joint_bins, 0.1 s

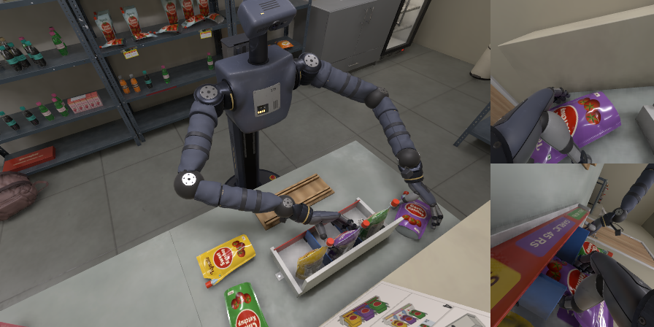R joints 72 38 -95 94 -4 -14 0, 669 -52 911, 94 9 -32, -11 99 -7, 53, tips 21 14 125, 21 82 126, 4 80 126, -13 87 122, -27 98 106. L joints 63 47 -75 76 49 -37 70, 708 280 840, 22 -39 -90, -93 -35 -7, 96, tips 15 20 119, 21 -113 120, 4 -114 121, -12 -115 118, -27 -108 99. Torso joints 664. Base. Camera 806 -442 1658, -60 28 -75, 47 88 -5

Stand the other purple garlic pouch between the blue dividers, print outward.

128 128 128 128 128 128 128 101 128 128 128 128 128 128 128 128 128 128 128 128 128 128 128 128 128 128 128 128 128 128 255 128 125 130 128 134 130 128 134 129 128 134 130 128 133 131 128 128 128 128
